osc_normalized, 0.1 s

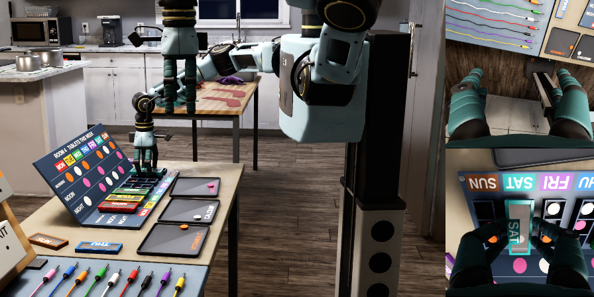R 509 -407 46, -1 0 -100, 18 98 0, 35, tips 19 -26 130, 19 26 131, -19 26 131, -19 -26 131. L 358 311 400, 0 0 -100, 0 -100 0, 112, tips 19 66 131, 19 -66 131, -19 -66 131, -19 66 131. Base. Camera 318 1277 572, -3 -96 -26, -100 4 -1

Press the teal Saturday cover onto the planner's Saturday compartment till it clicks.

[0.000, 0.000, 0.000, 0.000, 0.000, 0.000, 0.63, 0.000, 0.000, 0.000, 0.000, 0.000, 0.000, 0.000, 0.000, 0.000, 0.000, 0.000, 0.000, 0.000, 0.000, 0.000, 0.000, 0.000, 0.000, -1.00, 0.000, 0.000, 0.000, 0.000, 0.000, 0.000, 0.000, 0.000, 0.000, 0.000, 0.000, 0.000, 0.000, 0.000, 0.000]
